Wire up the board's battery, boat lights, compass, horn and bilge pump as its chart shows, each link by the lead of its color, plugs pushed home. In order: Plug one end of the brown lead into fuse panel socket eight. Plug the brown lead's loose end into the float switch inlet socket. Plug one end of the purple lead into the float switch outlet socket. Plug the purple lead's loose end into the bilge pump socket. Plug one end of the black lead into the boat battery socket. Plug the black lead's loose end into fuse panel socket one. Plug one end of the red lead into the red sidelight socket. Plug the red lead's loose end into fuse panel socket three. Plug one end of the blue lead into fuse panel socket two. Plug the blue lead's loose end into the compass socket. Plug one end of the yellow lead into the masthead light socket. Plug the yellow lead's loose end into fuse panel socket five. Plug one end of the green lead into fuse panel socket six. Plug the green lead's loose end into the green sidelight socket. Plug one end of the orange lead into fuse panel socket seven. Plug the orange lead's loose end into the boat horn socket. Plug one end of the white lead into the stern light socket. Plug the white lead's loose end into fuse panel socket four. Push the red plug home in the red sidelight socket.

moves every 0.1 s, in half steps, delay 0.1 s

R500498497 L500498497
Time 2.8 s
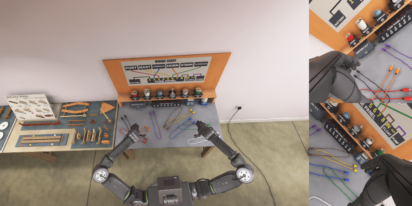C560 R566798367500600500488500599081t513490603i518589604m503590605r489590602l476588586e615757284 L449800366500600500513500401081t513510603i518411604m503410605r489410602l476412586e401759286

R500494497 L500494497
R500482497e499484502 L500484497e500484503
R500466497e499466502 L500466497e500468503
R500448497e499450502 L500448497e502452501
R500434497e496442502 L500434497e502444501
R500432497e496440502 L500434497e502442501
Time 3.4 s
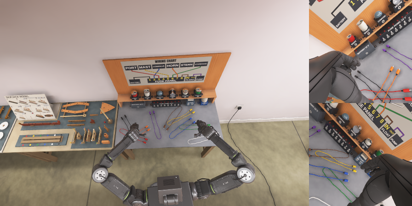C560 R566794367500600500488500599081t513490603i518589604m503590605r489590602l476588586e615753284 L449796366500600500513500401081t513510603i518411604m503410605r489410602l476412586e402756286

R500434497e496440502 L500434497e502442501
R500440497e499442502 L500440497e502444501
R500442497e499444502 L498442499e502444501
R500446497e499444502 L500446497e500446503
R500444497e499444502 L500444497e500444503
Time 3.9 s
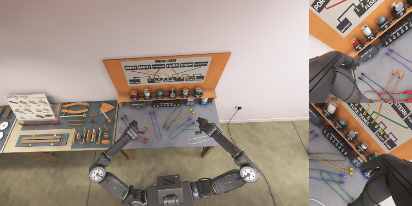C560 R566782367500600500488500599081t513490603i518589604m503590605r489590602l476588586e615742284 L449783366500600500513500401081t513510603i518411604m503410605r489410602l476412586e402744286

R500444497e500444503 L500444497e500444503
R500452497e500444503 L500452497e499444502
R500466497e502456504 L500466497e498458503
Le499476502
hold
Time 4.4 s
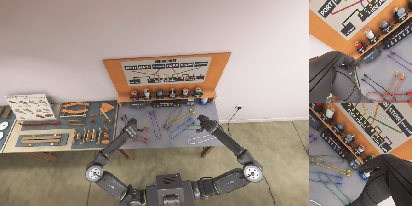C560 R566772367500600500488500599081t513490603i518589604m503590605r489590602l476588586e615731284 L449773366500600500513500401081t513510603i518411604m503410605r489410602l476412586e402733286

hold
hold
Lm500501500
Li498500500m500516499r500509501l500502501
Li497500500m500537488r500536496l502520506
Li496500500m501547468r502554473l505545497
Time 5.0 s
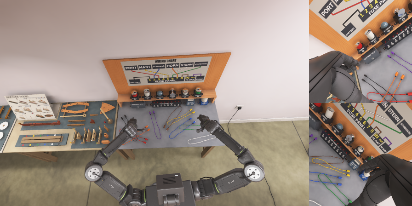C560 R566771367500600500488500599081t513490603i518589604m503590605r489590602l476588586e616730284 L449773366500600500513500401081t513510603i517411604m503415605r489412602l476413586e402732286

Li497500500m502535463r502544457l506551473
Lr502520462l504533460
Lm501504489
Lm500501494l500500488
Lr500500498l500499497
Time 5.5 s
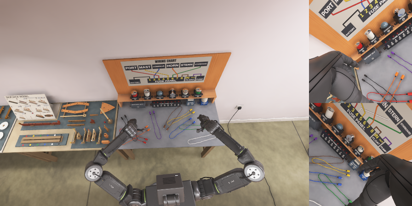C560 R566771367500600500488500599081t513490603i518589604m503590605r489590602l476588586e616730284 L449773366500600500513500401060t513511603i513412604m505463567r491467560l482468554e402732286

Rm500499500 Lm500500497r500500498l500500498
Ri498500500m500484499r500491501l500498501
Ri496500500m500463488r500464495l502480506 Lr500500498
Ri496500500m501453468r502446473l505455497
Ri497500500m502465463r502457456l506449473
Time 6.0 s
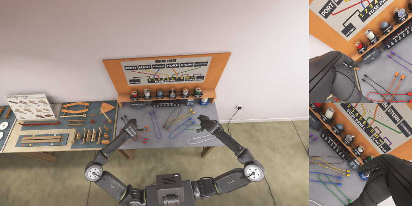C560 R566771367500600500488500599078t513490603i516589604m503571603r489576603l477582588e616730284 L449773366500600500513500401060t513511603i513412604m505463563r491467557l482468551e402732286

Rl503468461 Lr500499499
Rm501496489l502490471
Rm500499494l501499488
Rr500500496l501500495
R503500500500502500500m500500497r500500498l500500498
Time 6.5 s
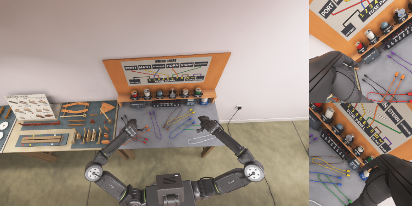C560 R566771367500600500488500599061t513489603i513589604m505537566r491533559l482532554e616730284 L449773366500600500513500401060t513511603i513412604m505463563r492466555l482468550e402732286

R516502502502508501500r500500498l500500498
R543506508504520505500r500500499l500500499
R577512513505536511500
R614522519506552516500e533532474
R645536519506568519500r500501499
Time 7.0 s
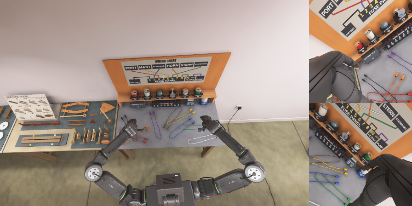C560 R571772368498600501496499600061t513489603i513589604m505537563r491533556l482532551e617732282 L449773366500600500513500401060t513511603i513412604m505463563r492466555l482468550e402732286

R672554516507580525500
R688578511508590527500
R695606505506598529500
R686636499505600531500e545598478
R668664494506600529500e539608486
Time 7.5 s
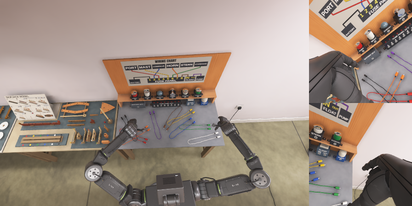C560 R603783372483598511547499588061t513489603i513589604m505537563r491534555l482532550e627745275 L450773366500600500513500401060t513511603i513412604m505463563r492466555l482468550e401732286

R639686493506596526500e533620501
R604702495507590522500e525626517
R565706502507580517500e516626533
R526698511509570511500
R493682520511558505500e493616561
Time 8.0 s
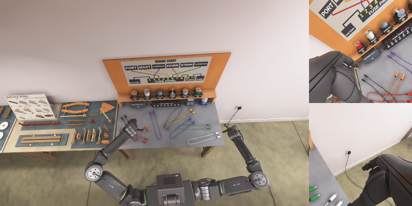C560 R631818372476593528590510543061t513489603i513589604m505537563r491534555l482532550e633767275 L450773366500600500513500401060t513511603i513412604m505463563r492466555l482468550e402732286

R468660529516548499500e484602567
R450634536519536494500e475584573
R438604542523526492500e469566579
R436576545524516490500e468548573
R440554543525510488500e469534564
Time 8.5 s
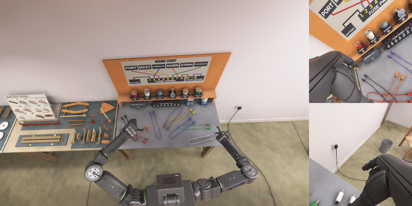C560 R627849378486589543599509514061t513489603i513589604m505537563r491534555l482532550e631786287 L450773366500600500513500401060t513511603i513412604m505463563r492466555l482468550e401732286

R447536536522504489500e472526554
R458522529519502491500e477516543
R470512518513500495500e484510530
R481504509
R490500503
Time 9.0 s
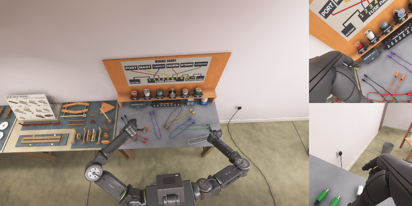C560 R617857386494583556599501510061t513489603i513589604m505537563r491534555l482532550e626791297 L450773366500600500513500401060t513511603i513412604m505463563r492466555l482468550e402732286

hold
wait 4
R498496496
hold
hold
hold
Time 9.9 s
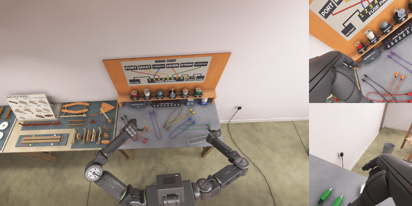C560 R616857387494582557599500511061t513489603i513589604m505537563r491534555l482532550e626791298 L450773366500600500513500401060t513511603i513412604m505463563r492466555l482468550e402732286

hold
B503502499
B509508497
B518516495
B526524493
B534530491
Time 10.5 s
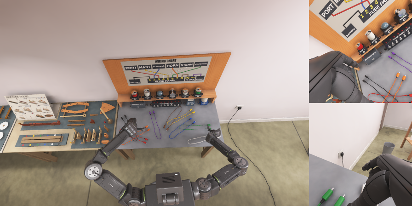C560 R615857389494582557600501510061t513489603i513589604m505537563r491534555l482532550e622791300 L448772369500600500512500401060t513511603i513412604m505463563r492466555l482468550e398732290

B541536489
B546540488
B549543487
B551545486
B551545486
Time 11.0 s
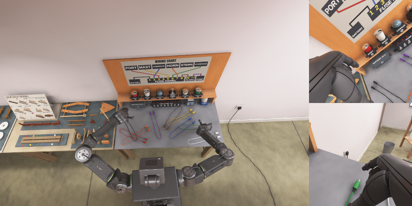C560 R598857404496582557600500506061t513489603i513589604m505537563r491534555l482532550e603791315 L431773392500600500508500400060t513511603i513412604m505463563r492466555l482468550e379732314

B550544487
B548542488
B544538488
B538533489
B531527491
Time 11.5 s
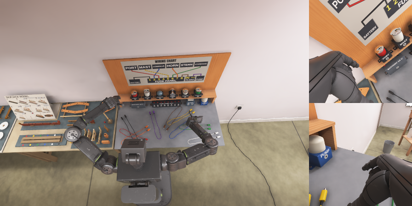C560 R580857423499582557600500501061t513489603i513589604m505537563r491534555l482532550e582791333 L412773419500600500503500400060t513511603i513412604m505463563r492466555l482468550e357732343

B523521494
B515513496
B506506498
hold
hold
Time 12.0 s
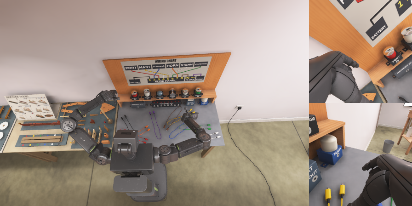C560 R573857431501582557600500499061t513489603i513589604m505537563r491534555l482532550e573791341 L405773430500600500501500400060t513511603i513412604m505463563r492466555l482468550e349732355

hold
hold
hold
hold
hold
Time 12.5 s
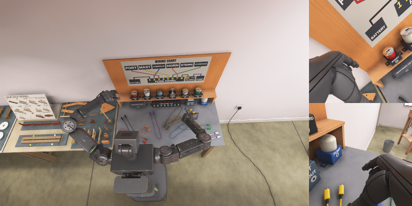C560 R574857431500582557600500499061t513489603i513589604m505537563r491534555l482532550e573791341 L406773430500600500501500400060t513511603i513412604m505463563r492466555l482468550e349732355

hold
hold
hold
hold
R489496492500486500500t500505501i500495501
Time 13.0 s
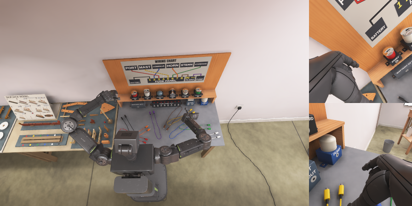C560 R574857430500582557600500499061t513489603i513589604m505537563r491534555l482532550e573791341 L406773429500600500501500400060t513511603i513412604m505463563r492466555l482468550e349732355

R479494485500472500500t500511501i500490501
R466492476500454500500t500512501i500487501
R456490472500440500500t500513500i500487500
R447490467500428500500t500512500i500487500
R441490463500418500500t500512500i500487500
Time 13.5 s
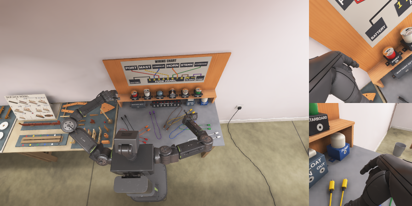C560 R569857428489582556598500519041t513502605i513575605m505537563r491534555l482532550e575788335 L406773430500600500501500400060t513511603i513412604m505463563r492466555l482468550e349732355

R436490462500414500500t500512500i500488500
R434490461502412501500t500510500i500495500
R434492461502412501500t500504500i500498500
R436494462500412503500t501507499i501489498m500500499r500500499l500500499
R444496468500424500500t499500500i500498500m500500499r500499500
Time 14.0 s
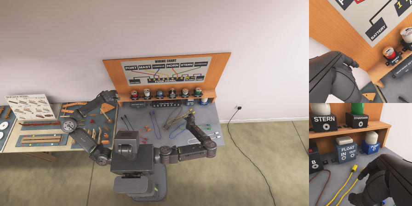C560 R556855421461582541573500568018t513518605i513561605m505537563r491534555l482532550e578783325 L406773429500600500501500400060t513511603i513412604m505463563r492466555l482468550e349732355

R452496474502436501500t500508499i500493499r500500499
R461496480502446501500t499499500i499504501m500500501r500500501
R464498482502452501500t500499500
R464498485502454501500l500500501
R463498483502454501500
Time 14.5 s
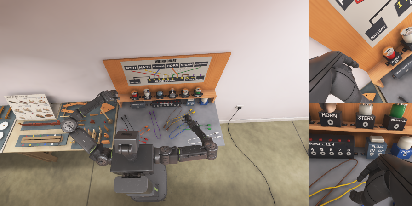C560 R547856415447582520537501593013t512521604i513557605m505536562r492534555l482532550e578781322 L406773430500600500501500400060t513511603i513412604m505463563r492466555l482468550e349732355

R463498483502454501500
R457500482502448501500
R446502476502436501500
R436504472503424502500
R429504469503416502500
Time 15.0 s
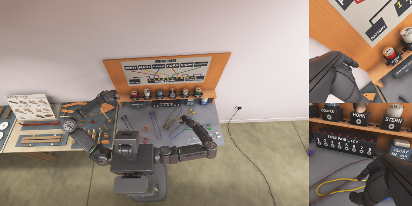C560 R539856411443582501505502600015t512520604i513559605m505537563r492534556l482532550e578783325 L406773430500600500501500400060t513511603i513412604m505463563r492466555l482468550e349732355

R425508467503412502500e486526554
R427510465502412501500
R430512468500414500500
R436514469500422500500
R445518474500434500500
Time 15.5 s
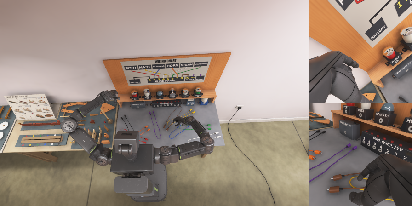C560 R526858404451582471449500586015t512520604i513559605m505537563r492534556l482532550e575788335 L406773430500600500501500400060t513511603i513412604m505463563r492466555l482468550e349732355

R458526480500450500500
R472528485500466500500
R483520490
hold
hold
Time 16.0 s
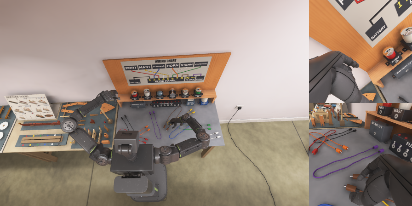C560 R518863400463582456424500565015t512520604i513559605m505537563r492534556l482532550e571793343 L406773430500600500501500400060t513511603i513412604m505463563r492466555l482468550e349732355

hold
R493508500500498500500
R484518501
R473532503500496500500
R465542505500496500500
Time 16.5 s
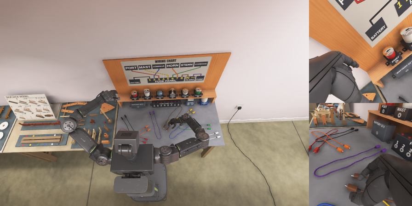C560 R517865400463582456423500563015t512520604i513559605m505537563r492534556l482532550e570794344 L406773429500600500501500400060t513511603i513412604m505463563r492466555l482468550e349732355

R468554504500496500500
R474558502500496500500
R484552501
R491538499e483518520
R496522499501500498500
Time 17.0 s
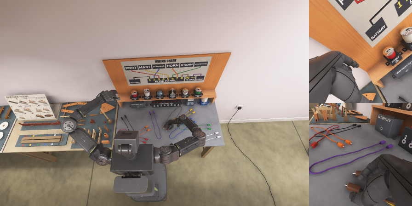C560 R512874401464581454421500561015t512520604i513559605m505537563r492534556l482532550e566801349 L406773430500600500501500400060t513511603i513412604m505463563r492466555l482468550e349732355

hold
hold
hold
hold
Rt500505500i500495500
hold
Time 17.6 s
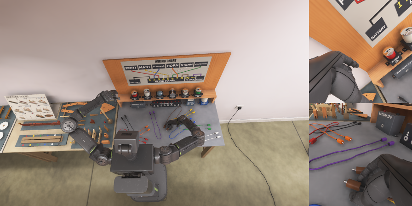C560 R511877402465582455421500561015t513520604i513559605m505537563r492534556l482532550e565801351 L406773429500600500501500400060t513511603i513412604m505463563r492466555l482468550e349732355

R500500497i500494500
Rt499504500i500494500
Ri500494500
Rt500504500i501493500
Rt500504500i501493500
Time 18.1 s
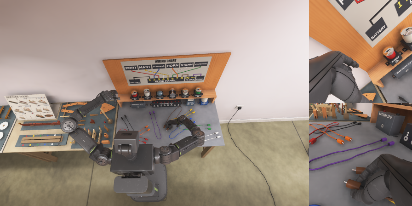C560 R511877402465582455421500561006t513526604i513552606m505537563r492534556l482532550e565801351 L406773430500600500501500400060t513511603i513412604m505463563r492466555l482468550e349732355

Rt500502499i501495498
Rt500507498i501492497m500500498r500500498l501500499
Rt501511496i502488494m500500497l501500498
Rt501513496i502488495r500500497
Ri502488495m500500497l501500498
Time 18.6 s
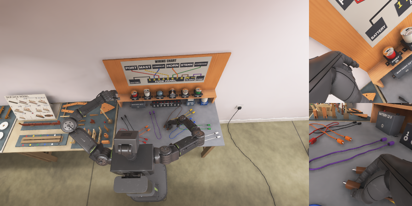C560 R511877401465582455421500561004t513526604i513548606m505537561r492534555l482532550e565801351 L406773430500600500501500400060t513511603i513412604m505463563r492466555l482468550e349732355

Rt500510497i501490497r500500498l501500498
Rt500512496i502489496m500500497r500500498
Ri502488496r500500498l500500498
Rm500500497r500500498l500500498
Rt500508498i501491497r500500498
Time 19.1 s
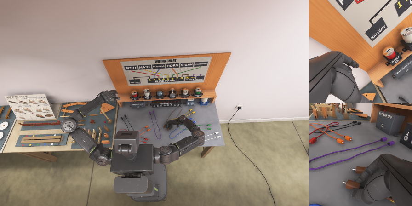C560 R511877401465582455421500561003t513527604i513548606m505537557r492533551l483533546e565801351 L406773430500600500501500400060t513511603i513412604m505463563r492466555l482468550e349732355

R500486500t501510498i502490497m500500498r500500498l500501498
R502462504499502502500t501511497m500500498r500501498
R507430507498508503500
R510398510495518507500m500501498r500501499l500501499
R510372510491528509500i501489496r500501499
